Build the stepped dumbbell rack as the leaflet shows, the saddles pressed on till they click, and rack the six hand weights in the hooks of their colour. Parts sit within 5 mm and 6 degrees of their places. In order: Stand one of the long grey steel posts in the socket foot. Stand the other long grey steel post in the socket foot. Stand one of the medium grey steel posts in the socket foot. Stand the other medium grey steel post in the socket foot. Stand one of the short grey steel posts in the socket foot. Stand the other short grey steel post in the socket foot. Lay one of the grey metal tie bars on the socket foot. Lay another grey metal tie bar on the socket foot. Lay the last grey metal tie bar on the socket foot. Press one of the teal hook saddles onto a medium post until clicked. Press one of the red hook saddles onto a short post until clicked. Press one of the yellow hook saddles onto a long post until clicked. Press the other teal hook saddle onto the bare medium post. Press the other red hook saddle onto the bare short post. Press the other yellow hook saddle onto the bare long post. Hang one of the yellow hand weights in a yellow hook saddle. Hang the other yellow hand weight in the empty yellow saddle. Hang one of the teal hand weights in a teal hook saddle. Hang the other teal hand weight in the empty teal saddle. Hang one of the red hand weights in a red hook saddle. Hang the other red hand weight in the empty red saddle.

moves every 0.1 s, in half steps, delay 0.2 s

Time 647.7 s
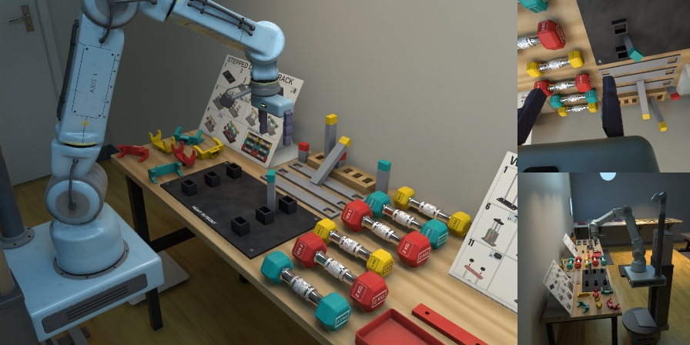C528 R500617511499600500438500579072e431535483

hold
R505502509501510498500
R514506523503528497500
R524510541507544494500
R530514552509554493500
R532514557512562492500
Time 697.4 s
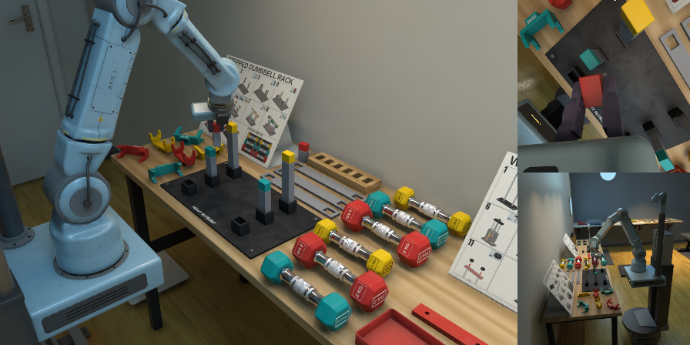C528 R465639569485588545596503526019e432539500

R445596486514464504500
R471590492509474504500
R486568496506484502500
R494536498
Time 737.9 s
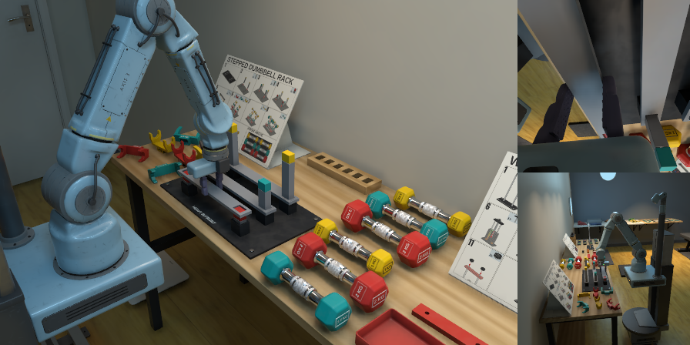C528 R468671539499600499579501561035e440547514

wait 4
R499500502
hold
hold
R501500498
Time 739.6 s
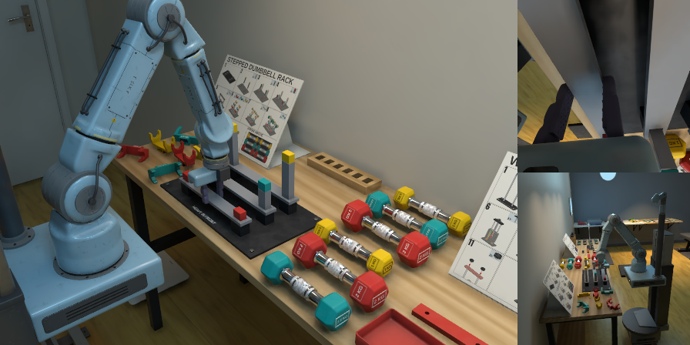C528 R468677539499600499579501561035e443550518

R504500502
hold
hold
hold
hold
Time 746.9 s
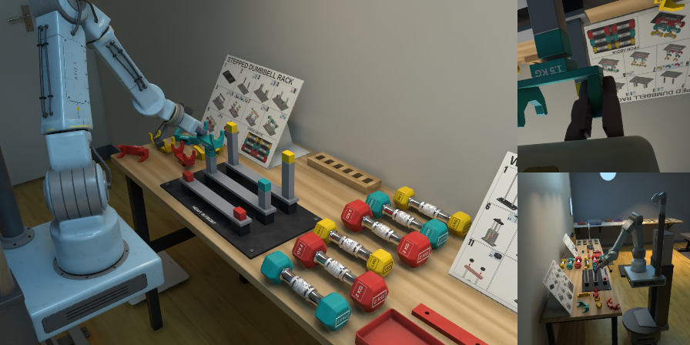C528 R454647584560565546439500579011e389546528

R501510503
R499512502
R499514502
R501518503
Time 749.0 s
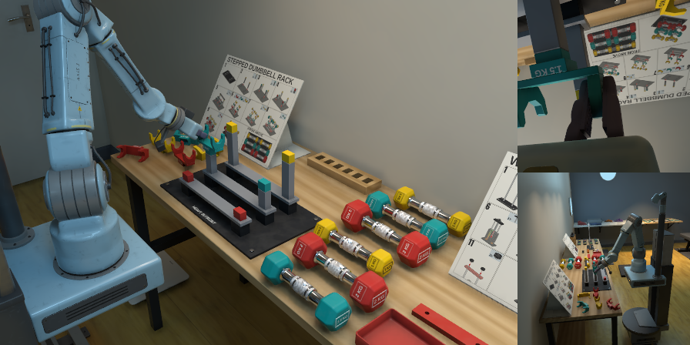C528 R454649585561565546439500579011e390548531

hold
hold
R500498500501500498500
hold
R502500501
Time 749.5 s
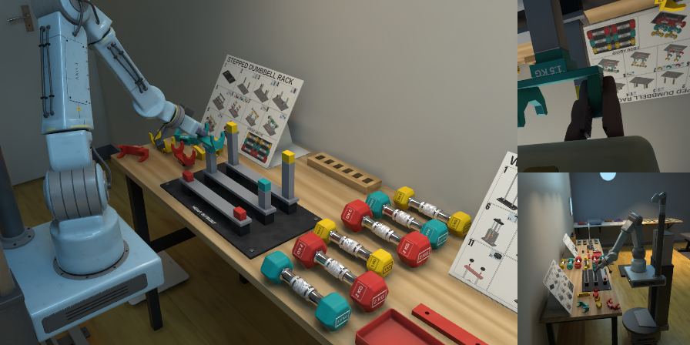C528 R454648585561564547439500579011e390547530

R502504501
R501508503
R499510502
R500512500
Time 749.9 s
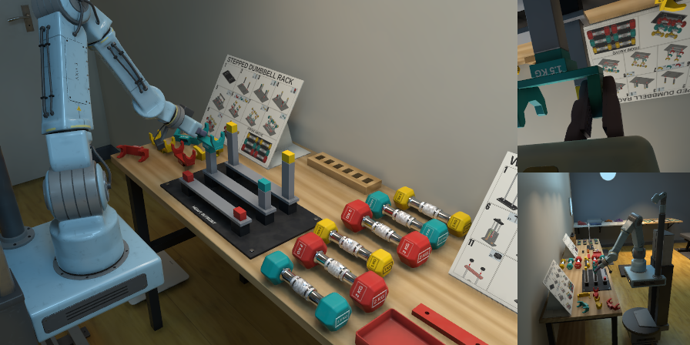C528 R454648585561564547439500580011e390547530

R500512500
R502512501
R502510501
R502510501
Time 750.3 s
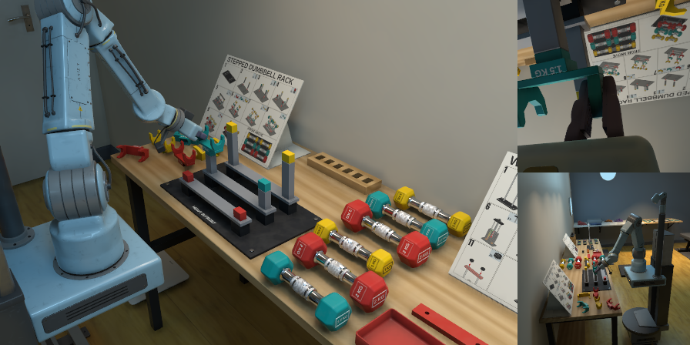C528 R454651585561564547439500580011e390548532

R502514501
R502518501
R503520499
R502500501
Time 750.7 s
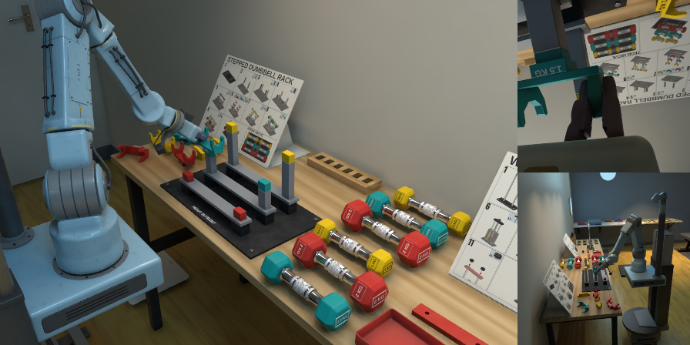C528 R454651585562564547439501579011e390549533

R502500501499500502500
hold
hold
hold
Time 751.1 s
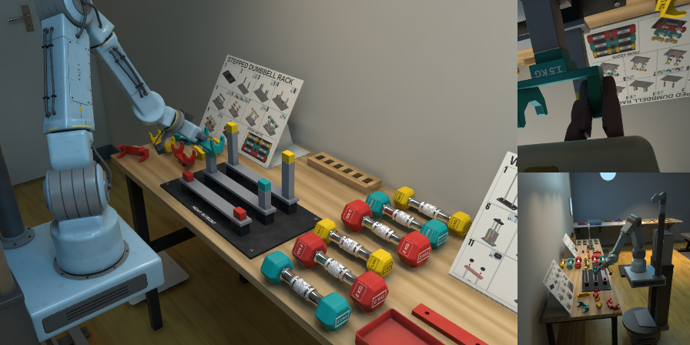C528 R454651585561564547439500579011e390549533

hold
R499502502500500500510
hold
R499500502
hold
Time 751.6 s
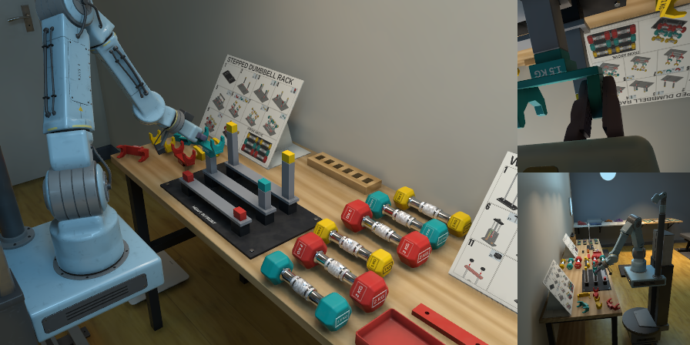C528 R454652585561564547439500579015e390549533

hold
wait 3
R500474500
R497448501
R476440510497494503500
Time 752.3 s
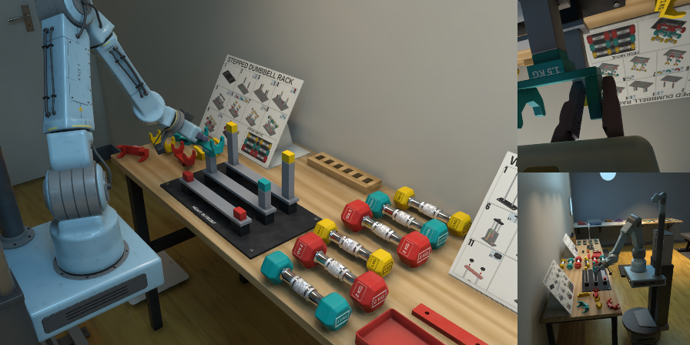C528 R454652585561564547439500579022e390549533

R451450523492486503500
R422486537491482505500
R403522546491480505500
R397542550491480505500
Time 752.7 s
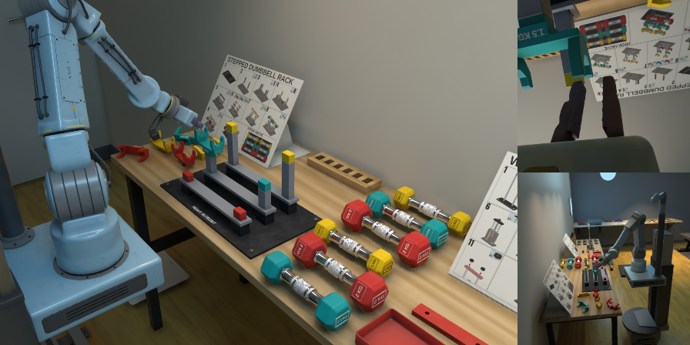C528 R448640588558566548435501576022e384544524

R392546550494480504500
R393550548496482505500
R395552549496482505500
R396550547494480504500
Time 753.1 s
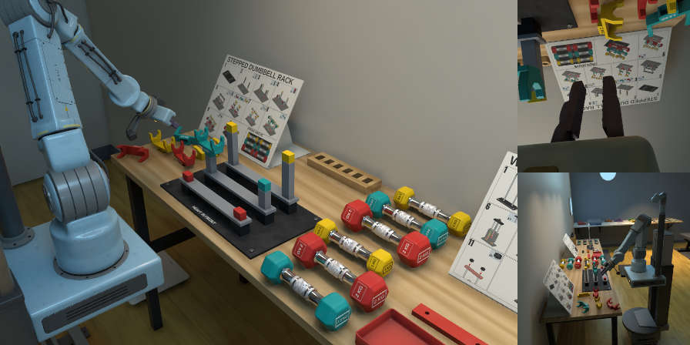C528 R427647598548570552425503566022e372549527

R393550548494480504500
R393550548496480505500
R395550549498480506500
R397548548498482504500
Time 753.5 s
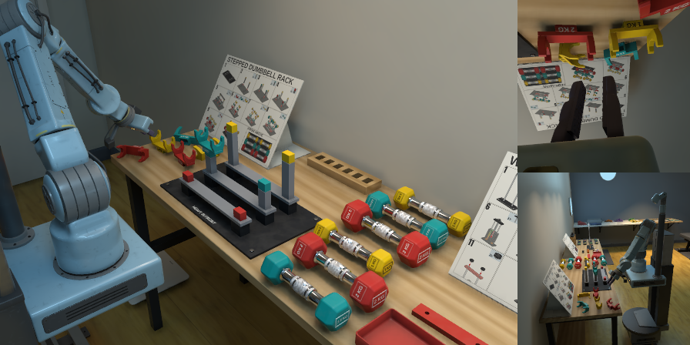C528 R404658609539574555416503555022e360558533

R400546547498482504500
R415538536498484504500
R441528527499488502500
R468514515
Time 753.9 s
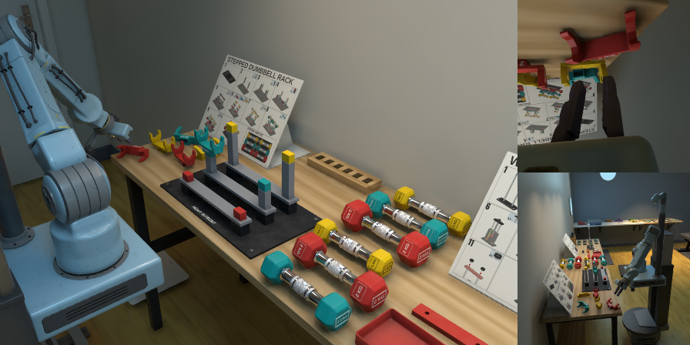C528 R381669619529576558409501542022e350568537

hold
hold
hold
R505516513
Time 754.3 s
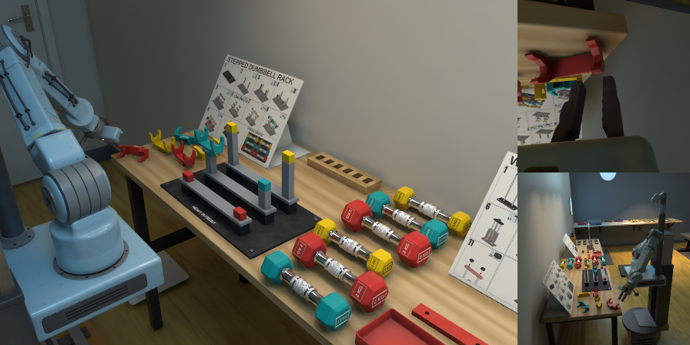C528 R373673623525576559407501538022e346573539

R513534527500498500500
R514544534
R515542532
R511532526
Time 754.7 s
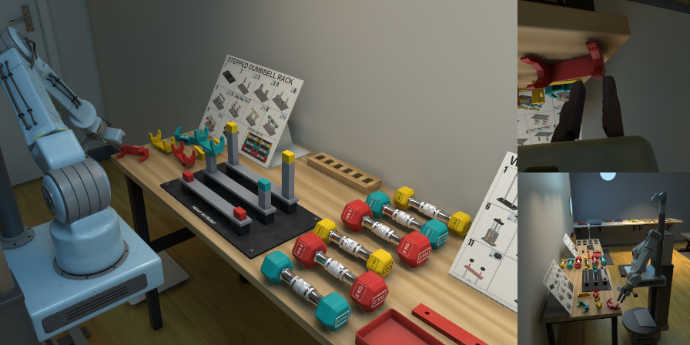C528 R374676626525576560407501537022e348575542

R511522515
R507510505
hold
hold
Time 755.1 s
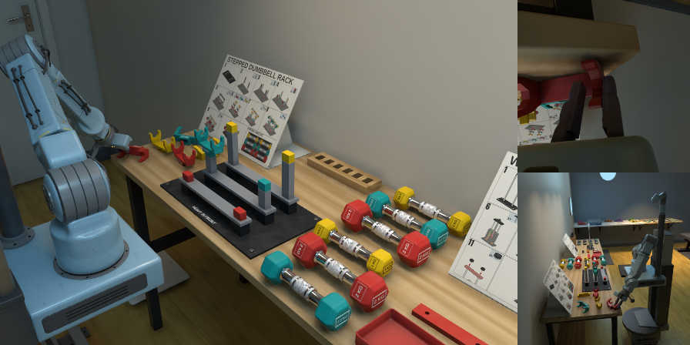C528 R377684631524577560407501537022e352581549

R500500500500500500479
hold
hold
hold
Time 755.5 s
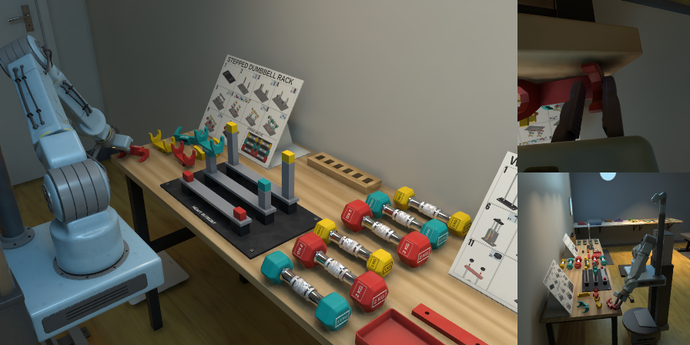C528 R377684631524577560407501537019e352582550

hold
hold
hold
hold
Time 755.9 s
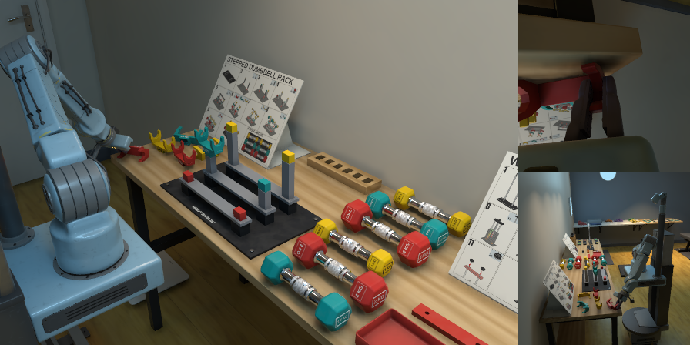C528 R377684631524577560407501537011e352582550

R500470500498502504500
R502438496494502508500
R513410479484504517500
R531402463477506523500
R553410442473508528500
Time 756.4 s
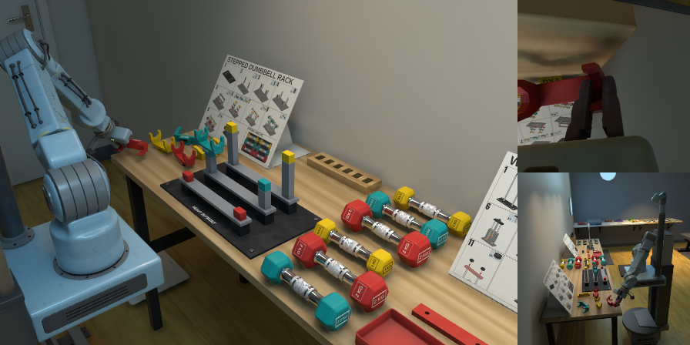C528 R378675630521579557407498538011e353577547

R569432423471510527500
R581456410472510525500e581432467
R583474405473508523500e580444471
R586486404474508521500e580456475
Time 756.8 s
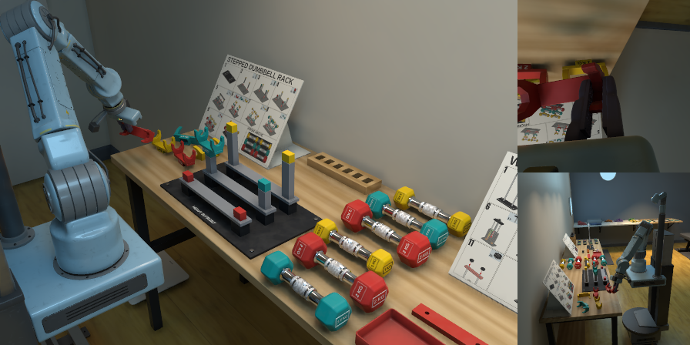C528 R390658617508591540412488546011e365559538

R586492404474508520500e577466478
R587496402474508520500e572472483
R589496403474508520500e566478487
R589496401474508520500e564484488
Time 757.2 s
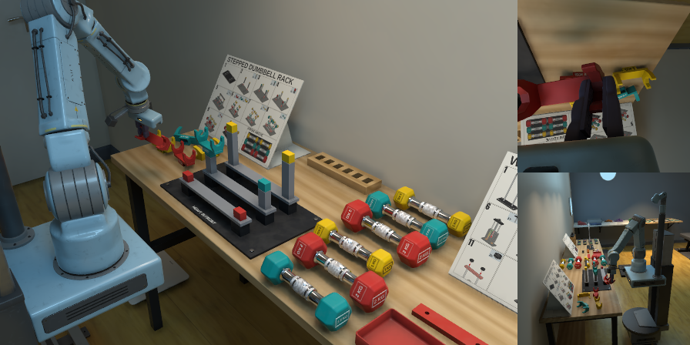C528 R408655596495597522417483554011e382549532

R592496400475508518500e562490491
R589496401475508518500e560496497
R586494404473508517500
R591494402473508517500
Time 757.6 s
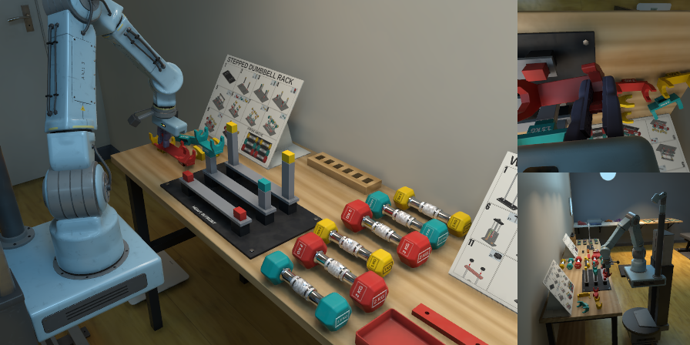C528 R427653575482598506424482562011e396545529

R590494404473506517500
R591494402471508516500
R589494403472508514500e562522517
R590498399472508514500
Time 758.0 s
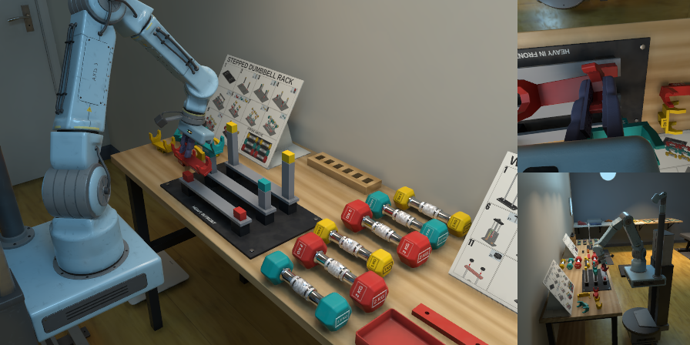C528 R446652554469594489430485569011e410546529

R589504403470506515500
R588514405470506515500
R581526410470506515500
R558540435476506511500e570562536
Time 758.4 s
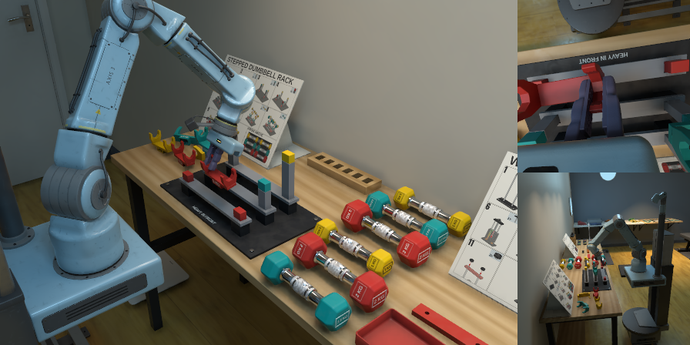C528 R465651533457586472435493576011e425551532

R533546462482504507500
R513530484
R504510495
hold
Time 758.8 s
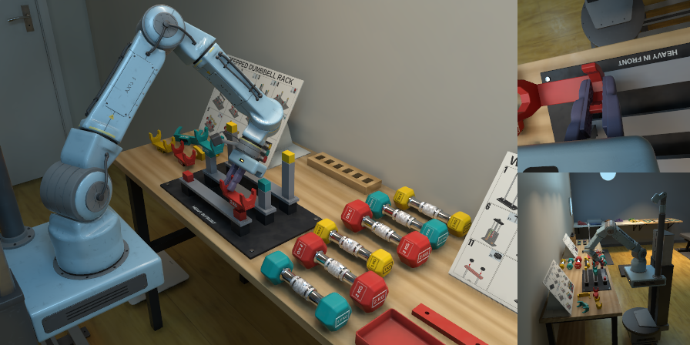C528 R475659521449577460439500579011e440563539

hold
hold
hold
R500502500
R500508500499500502500
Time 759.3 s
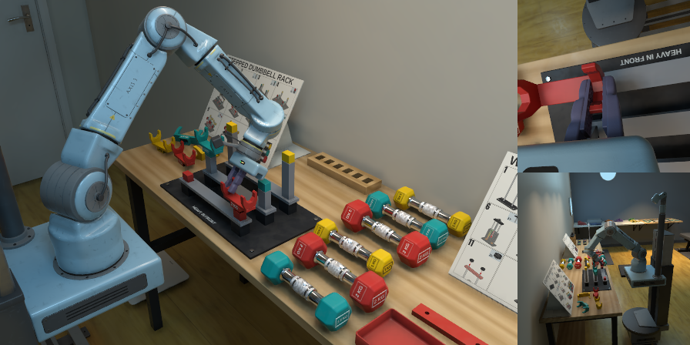C528 R475660521450577461439500579011e441564539

R500510500
R502512501
R500510500
R500512500
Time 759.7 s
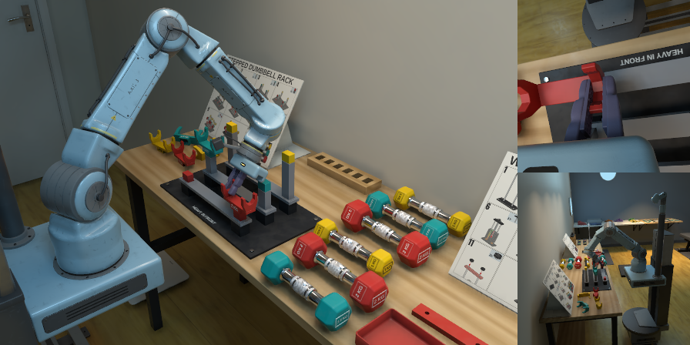C528 R475661521449576460439500579011e442566540

R500512500
R500512500
R500510500
R500510500
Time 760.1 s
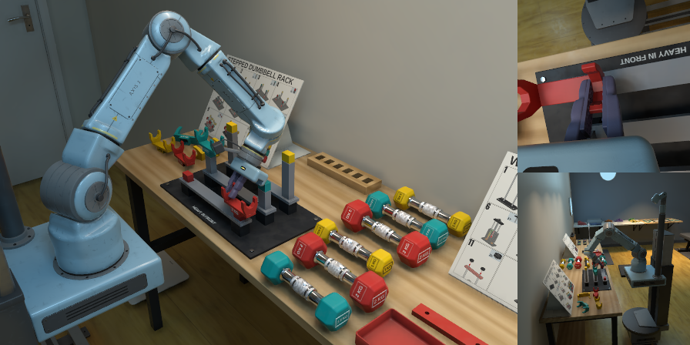C528 R475664521449576460439500579011e443567541

R500512500
R500516500
R500518500
R501516498
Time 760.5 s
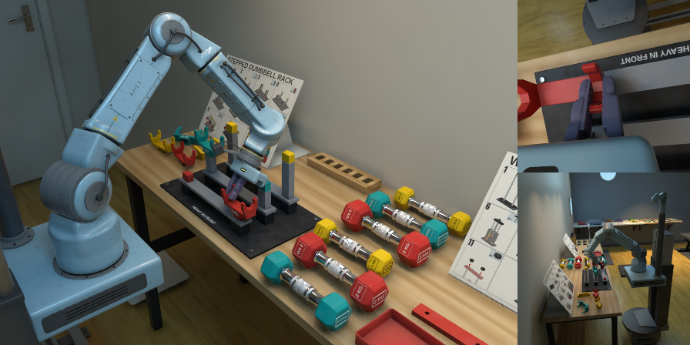C528 R475665521449576459439501579011e443568542

R502500501500500500500
hold
hold
hold
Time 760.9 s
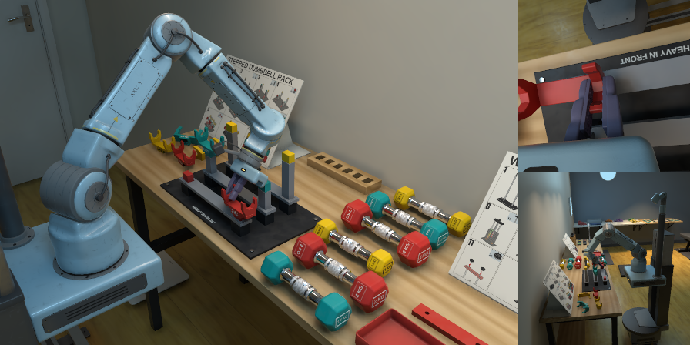C528 R475665521449575459439502579011e443569542

hold
hold
R500502500501500498510
R499502502
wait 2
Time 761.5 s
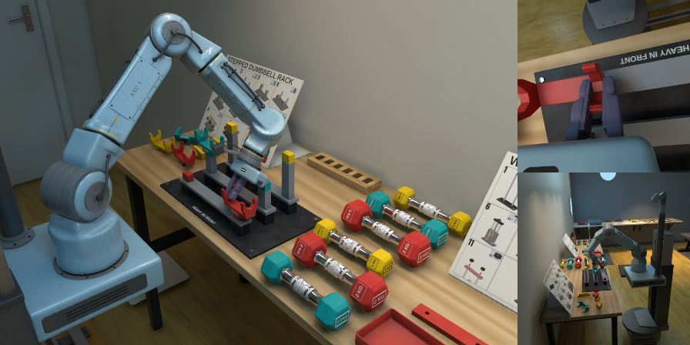C528 R475665521449576459439502579012e443569542

hold
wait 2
R500476500
R500450500
R501426498
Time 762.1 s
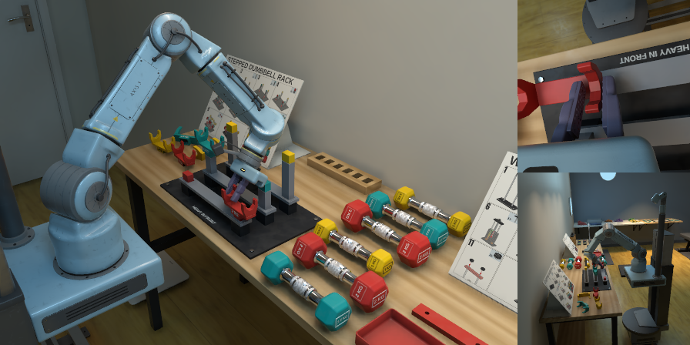C528 R475665521449576459439502579022e443568542

R501416498
R500422500e474460469
R500442500499498502500
R500470500
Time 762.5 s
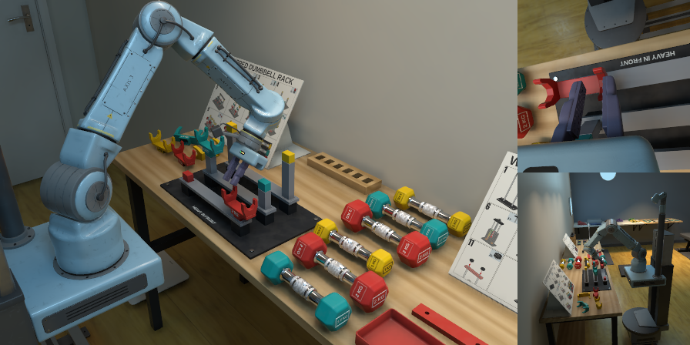C528 R475651521450576460439502579022e439559535

R500490500
hold
hold
B500501500
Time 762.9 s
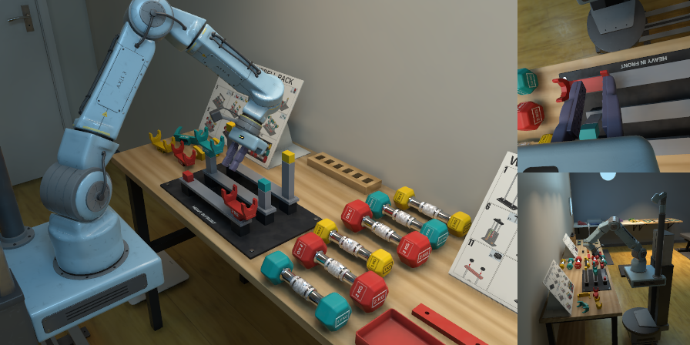C528 R475643521449576459439502579022e436556532

B500507500
B500519500
B500533500
B500545500
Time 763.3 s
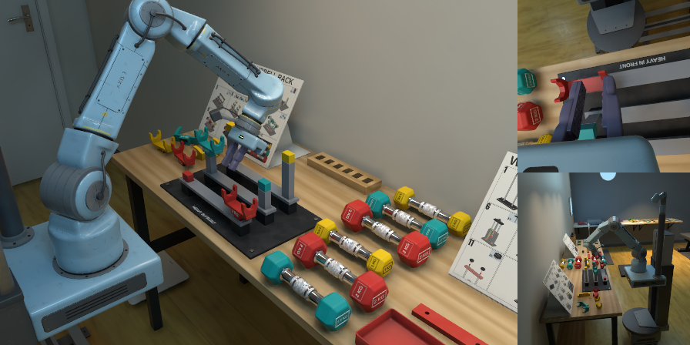C528 R474643522449576459439501579022e435556533

B500554500
B500558500
B500559500
B500557500
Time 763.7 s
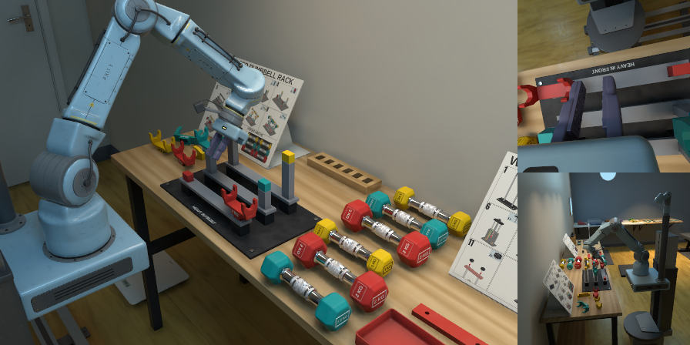C528 R462643539449576459438502579022e424556547

B500551500
B500542500
B500531500
B500518500
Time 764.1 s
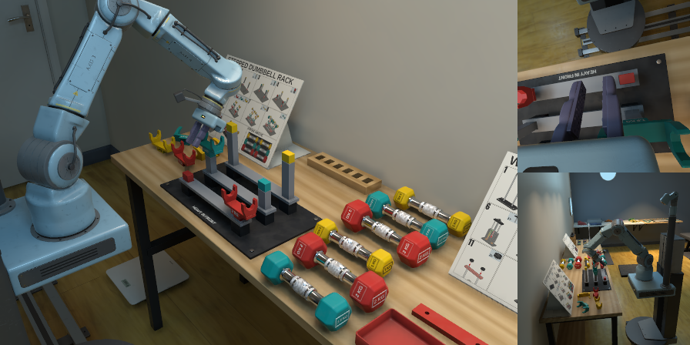C528 R447643557449576459438502579022e409556567

R501500498
hold
hold
hold
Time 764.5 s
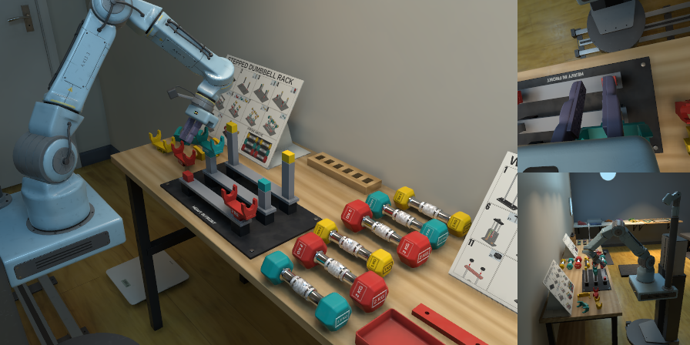C528 R443643562449576459438502579022e403556574

hold
hold
R501478507498510488500
R501460518494524478500
R502460538493534469500
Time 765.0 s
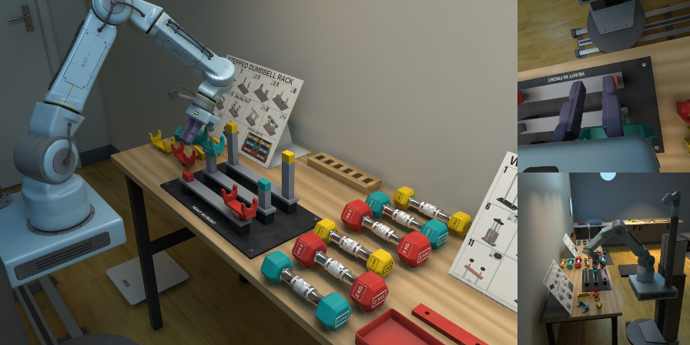C528 R443643562449576459438502579022e404556574

R505476561494542463500
R504496578495546461500
R503512586496548464500e457520545
R505528597498550464500e458534558
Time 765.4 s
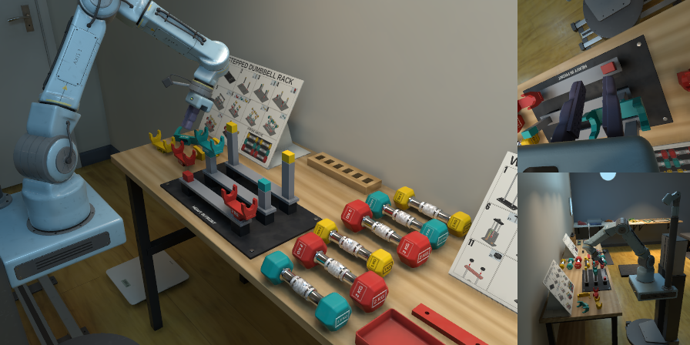C528 R444636570458584466461517591022e395552573

R505536602501550466500e458544563
R504546604503552467500
R506554604505552467500
R506564600506554470500
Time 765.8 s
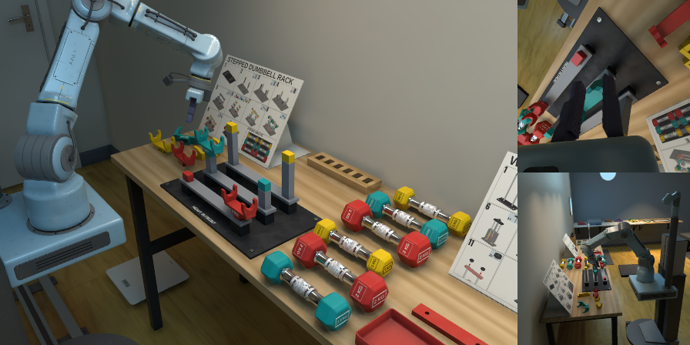C528 R445640590472593477501524597022e386558584

R505572591510554472500
R506586578511552474500
R505598565512548477500e465592561
R503588538511536483500e474578546
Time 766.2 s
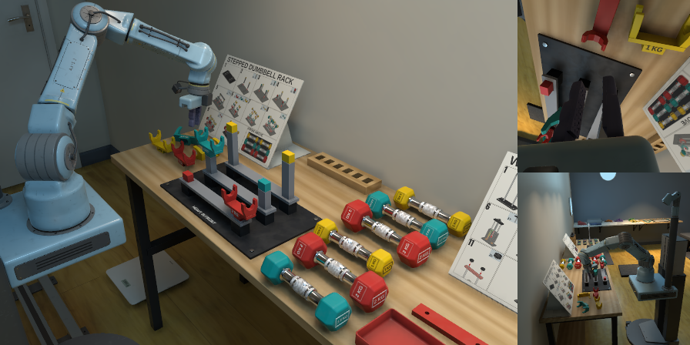C528 R446654612488599489544515589022e378573599

R502568516509524489500e483558530
R501538503504512495500e494530515
hold
hold
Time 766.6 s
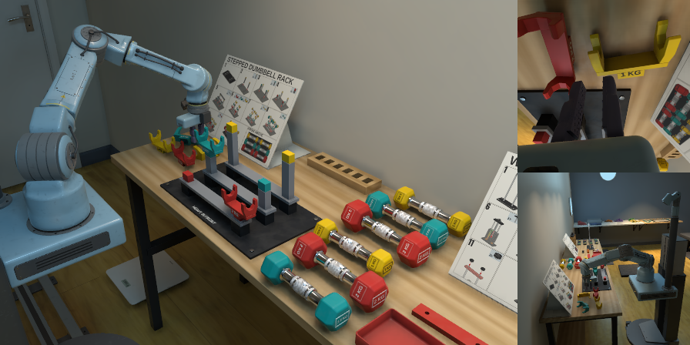C528 R446672622500600498567502574022e372589609

hold
R500500500500500500500
hold
R501510498
R499526497
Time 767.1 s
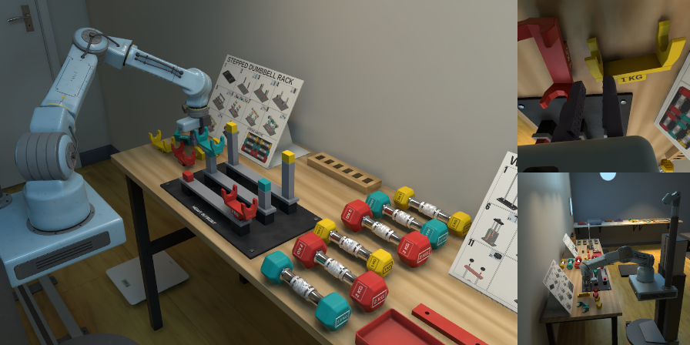C528 R446673622500600499569501573022e372590609

R498538499
R498542499
R499536497
R497526497
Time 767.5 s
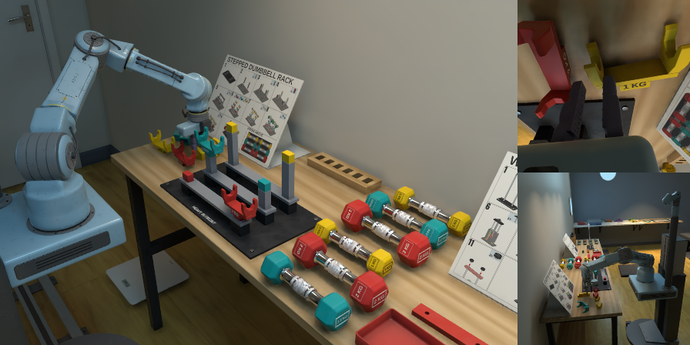C528 R446678621500600499569501573022e373593611

R498514499
hold
R500502500
R500500500500500500478
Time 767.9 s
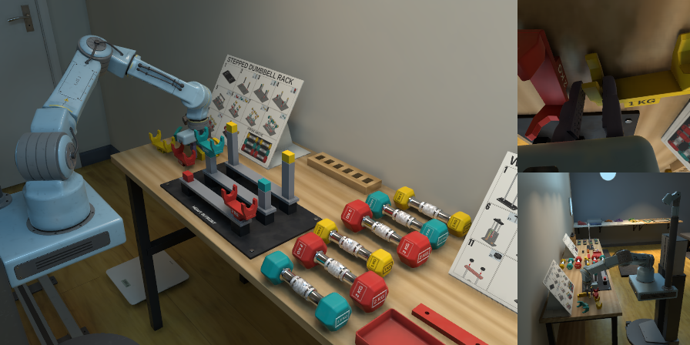C528 R446684621500600499569501573022e373596612

hold
hold
hold
hold
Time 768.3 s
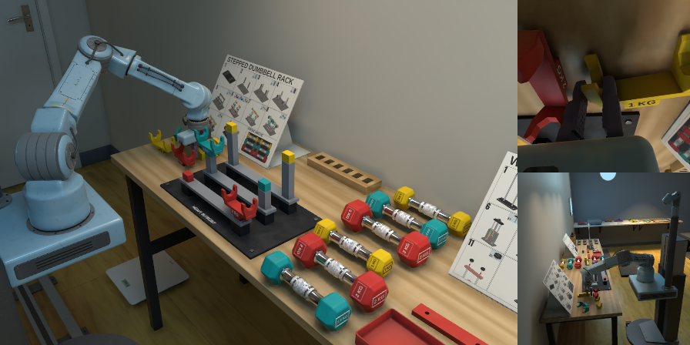C528 R446684621500600499569501573013e373597612

hold
hold
hold
R500472500503504497500
R500440500508512492500
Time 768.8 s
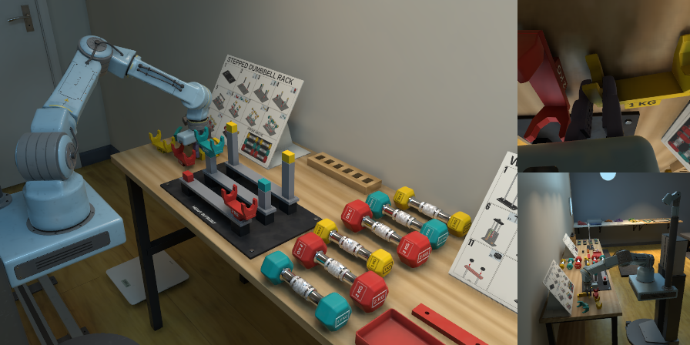C528 R446684621500600499569501573011e373597612

R502408501513524486500e456454481
R506388502519534480500e443450476
R509378499525538478500e443448472
R515378491528542479500e447450471
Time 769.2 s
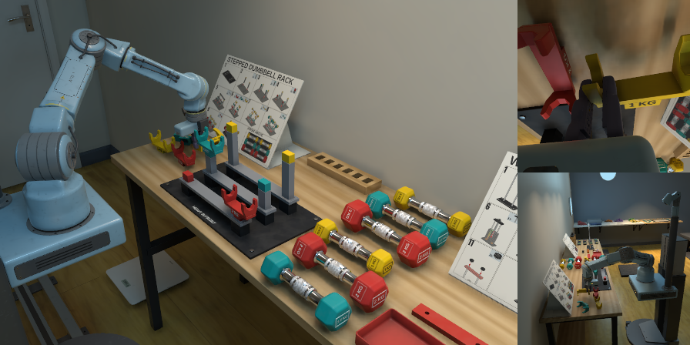C528 R446673621506600504575493566011e368590609

R523386481533544479500e458458471
R533398468535544480500e470464474
R544416453538542481500e487470479
R555428441540542482500
